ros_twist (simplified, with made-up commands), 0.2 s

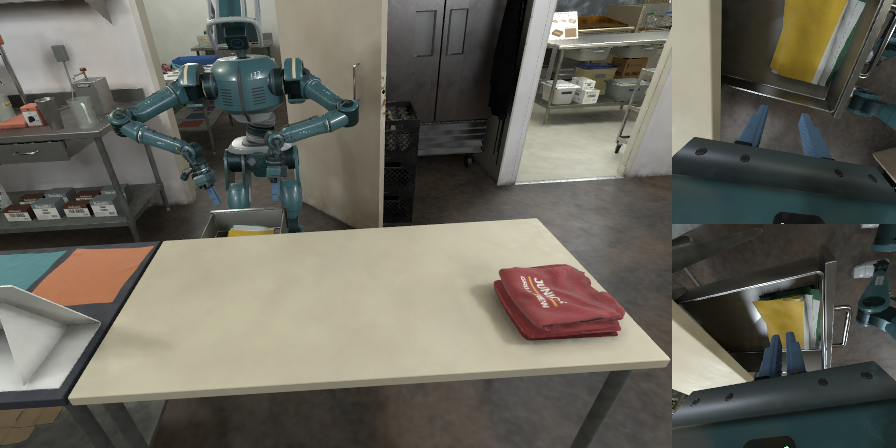R 405 -110 835, 21 30 -93, -98 3 -21, 8. L 447 130 870, 15 -8 -98, -99 -1 -15, 44. Base. Camera 1708 356 1524, -85 0 -53, 2 100 -5

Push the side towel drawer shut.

right_twist: {linear: {x: -0.157, y: -0.022, z: -0.016}, angular: {x: 0.16, y: -0.40, z: -0.04}}
right_gripper: {position: 0.007}
left_twist: {linear: {x: -0.094, y: 0.114, z: 0.084}, angular: {x: 0.00, y: -0.13, z: 0.00}}
left_gripper: {position: 0.047}
cmd_vel: {linear: {x: 0.000, y: 0.000}, angular: {z: 0.00}}
